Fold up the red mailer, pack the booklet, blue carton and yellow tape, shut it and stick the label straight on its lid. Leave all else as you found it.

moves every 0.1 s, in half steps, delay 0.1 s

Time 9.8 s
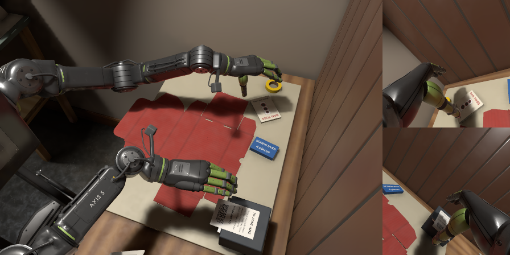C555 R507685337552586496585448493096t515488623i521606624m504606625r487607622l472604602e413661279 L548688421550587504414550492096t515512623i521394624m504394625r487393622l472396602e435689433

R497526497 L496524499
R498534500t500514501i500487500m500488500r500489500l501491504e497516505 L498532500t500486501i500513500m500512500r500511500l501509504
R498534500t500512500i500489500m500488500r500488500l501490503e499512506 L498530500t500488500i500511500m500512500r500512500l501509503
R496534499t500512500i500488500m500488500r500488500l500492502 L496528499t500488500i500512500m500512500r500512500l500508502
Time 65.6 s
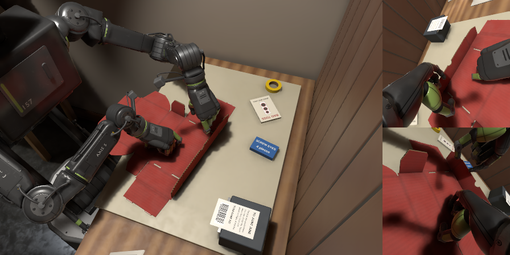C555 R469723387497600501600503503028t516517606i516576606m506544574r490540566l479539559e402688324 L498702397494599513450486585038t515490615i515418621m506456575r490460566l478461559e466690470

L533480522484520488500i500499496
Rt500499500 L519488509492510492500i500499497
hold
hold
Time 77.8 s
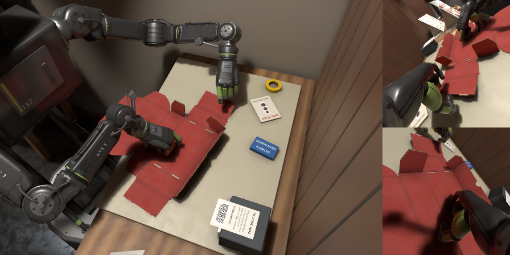C555 R469723387497600501600503503028t516517607i516576606m506544574r490540566l479539559e402688323 L518714432497598479509521597028t518483606i516423608m506456574r491460566l479461560e458690490

L502500499
Rt501498500
R492528494i498512507
R478500487497494505500
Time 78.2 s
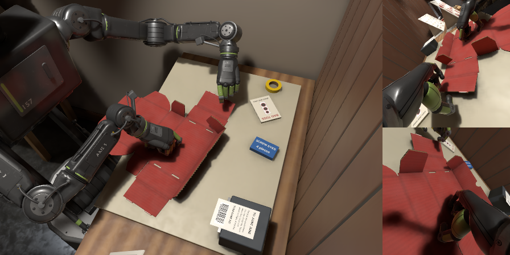C555 R469722387497600501600503503028t516517607i516576606m506544574r490540566l479539559e402688323 L518714432498598479509521597028t516483607i516423608m506456574r491460566l479461560e458689490

R461466477499488502500 L498500494501502502500t500496500i501505500
R453448463499486498500t500501500 L473490470506510507500t501495500
R452438461502480493500i501495498 L444480438514520513500i501505500
R455454456503476489500i501490496 L432476423519526516500t500497500i500505500
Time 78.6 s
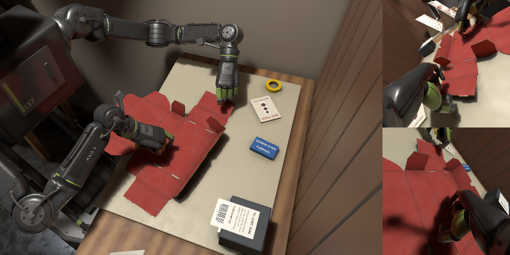C555 R463716383498600500599502511035t516516607i514588613m506544574r490540566l479539559e398686317 L516714430494598481511520597024t516480607i517427608m506456574r491460566l479461560e459689489

R461476453505472486500i501491496 L430478423517528518500t500498500i500505500
R464490451507470486500i501495497 L433480427518528520500
R464494451507470486500 L433480427518528520500t500497500e533484446
R465502455507470486500 L433478425517528518500t500497500e535468453
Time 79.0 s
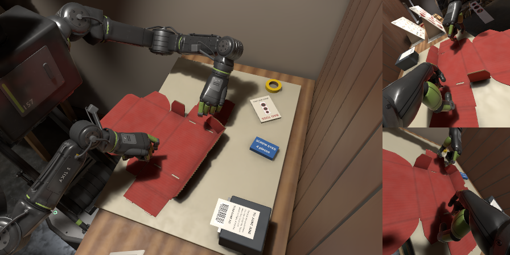C555 R454710372509600504594490533029t516517607i516577608m506544574r490540566l479539559e385684303 L499709413477597499532508595017t517477607i517432608m506456574r491460566l479461560e465689478

R468510459507470486500 L431480425517528518500t500499500i500501500e535462451
R478522471506480490500 L434486429517528518500t500499499i500504499m500500499r500500499l500500499e532466442
R488534485 L441498435515526517500t500499500i500500499m500500501r499500500l500499500e525472439
R494526493500500500500 L459534455509516512500i500499500e510492460
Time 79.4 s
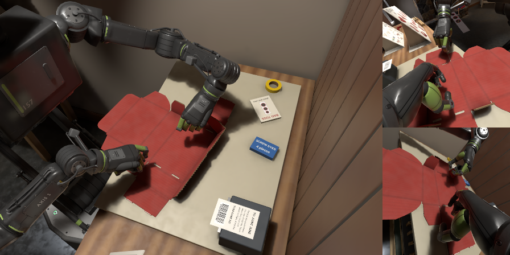C555 R449714365516598510586481548029t516517607i516577607m506544574r490540566l479539559e369684294 L485706398467592518551501586014t517474606i517435608m506456574r490460566l479461559e472682467

L477570477m500500501l500500501e495516483
L490578494e487528497
L494564500e489524499
L496536501
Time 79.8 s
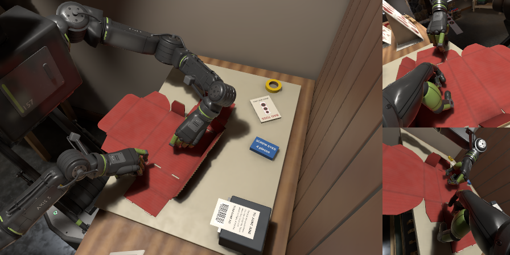C555 R449716364516598510586481548029t516517607i516577607m506544574r490540566l479539559e367685294 L480719393464590523555501584014t517473607i517433608m506456575r490460566l478461560e472683461

hold
R498498501
hold
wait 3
R499500502 L497496503
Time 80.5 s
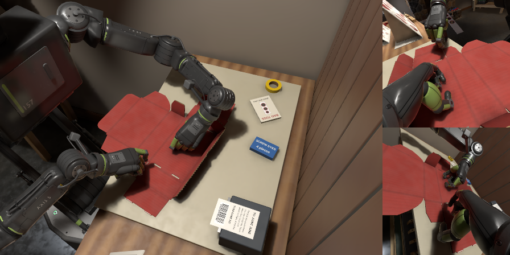C555 R449716364516598510586481548029t516517607i516577607m506544574r490540566l479539559e367685294 L480722393464591522554501584014t517473607i517433608m506456575r490460566l478461560e471685462

hold
hold
hold
L498500501
L498506501
